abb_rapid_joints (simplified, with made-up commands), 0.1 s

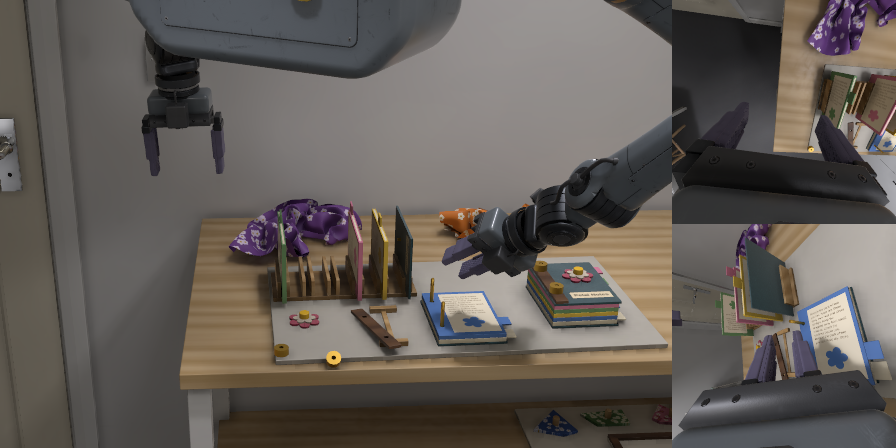R joints 51 41 -110 91 0 5 -77, 407 -44 118, 22 78 -59, 42 -62 -66, 26. L joints 24 80 -50 121 -67 -22 -31, 318 396 227, 7 -2 -100, 46 -89 5, 94. Torso joints 775. Base. Camera -886 -515 731, 82 43 -38, 47 -88 1
T_ROB_R: MoveAbsJ [51.2,40.9,-109.6,90.8,0.5,5.1,-76.5], v10, fine, tool0;
T_ROB_R: g_MoveTo 26.0;
T_ROB_L: MoveAbsJ [23.7,80.3,-50.0,120.6,-67.4,-21.8,-30.8], v10, fine, tool0;
T_ROB_L: g_MoveTo 94.0;
Set_torso [775.3];
Set_base [0.0,0.0,0.0];

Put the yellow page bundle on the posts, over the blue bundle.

T_ROB_R: MoveAbsJ [54.9,36.3,-110.3,97.5,-3.8,-15.7,-80.1], v300, fine, tool0;
Set_base [0.0,0.2,0.0];
